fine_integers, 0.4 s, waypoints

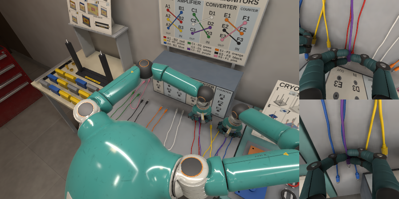R 488 -262 2, 12 9 -99, 0 100 9, 2, tips 0 -13 130, 12 3 130, -12 9 130. L 453 -118 62, 11 5 -99, -43 91 0, 4, tips 0 11 130, 12 -9 131, -12 -11 131. Base. Camera -114 -277 868, 51 44 -74, 56 -82 -10
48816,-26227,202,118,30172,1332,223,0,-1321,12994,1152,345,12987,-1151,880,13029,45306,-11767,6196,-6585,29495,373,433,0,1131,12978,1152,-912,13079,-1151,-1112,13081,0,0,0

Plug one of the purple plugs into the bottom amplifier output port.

48804,-26314,242,28,30167,1459,0,0,-261,12353,1151,-323,12633,-1151,69,12679,45303,-11851,6186,-6466,29524,374,0,0,-259,11893,1151,77,12485,-1152,32,12406,13,-19,0
